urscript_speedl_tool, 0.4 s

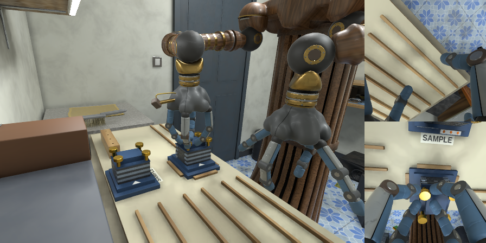R 27 258 614, 3 100 9, 20 -10 98, 32, tips 0 -26 179, 26 0 179, 0 26 179, -25 0 179. L 256 276 435, 0 100 0, 87 0 49, 88, tips 0 54 179, 146 0 158, 0 -54 179, -146 0 157. Camera 391, 1 31 95, 100 -2 0

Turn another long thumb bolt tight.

speedl(in_tool([0.000, -0.002, 0.011, -0.01, 0.00, -0.01]), a=5) # right
rq_move(248) # right
set_thumb([0.000, 0.020, -0.001]) # right
set_index([-0.023, 0.000, -0.002]) # right
set_middle([0.000, -0.023, -0.002]) # right
set_ring([0.022, 0.000, -0.003]) # right
speedl(in_tool([0.000, 0.000, 0.000, 0.00, 0.00, 0.00]), a=5) # left
rq_move(140) # left
set_thumb([0.000, 0.000, 0.000]) # left
set_index([0.000, 0.000, 0.000]) # left
set_middle([0.000, 0.000, 0.000]) # left
set_ring([0.000, 0.000, 0.000]) # left
